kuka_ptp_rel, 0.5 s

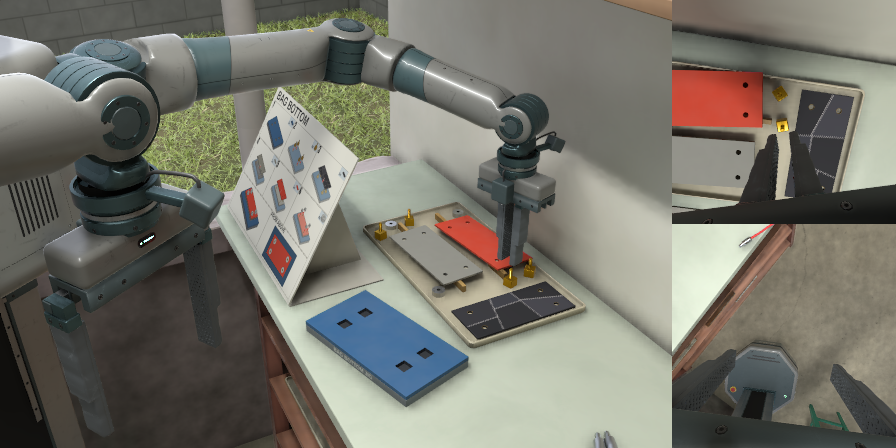R joints 119 30 -102 113 -66 84 -102, 512 -102 352, 0 0 -100, 0 -100 0, 128. L joints 73 73 -86 76 89 -78 76, 555 656 76, 0 -1 -100, 96 -28 0, 16. Torso joints 738. Camera 969 -434 809, -51 70 -50, 82 56 -5

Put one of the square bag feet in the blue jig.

L: PTP_REL {A1 -0.50, A2 -0.01, A3 0.09, A4 -0.35, A5 0.09, A6 0.56, A7 -0.42}
